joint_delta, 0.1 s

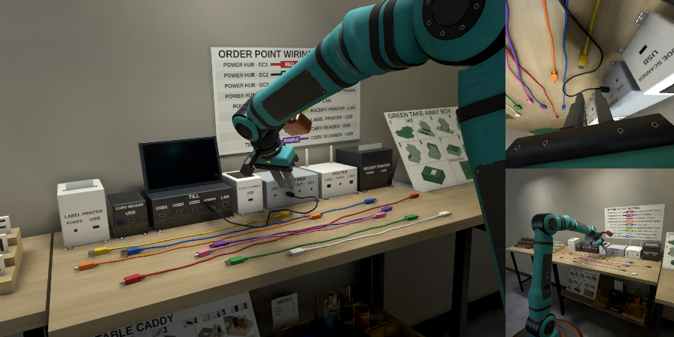R joints -9 12 97 -37 60 82, 825 -2 91, 31 -48 -82, 84 54 0, 21. Camera -97 413 330, 93 -32 -19, -34 -94 -5

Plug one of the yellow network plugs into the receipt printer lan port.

R488525466498586608500
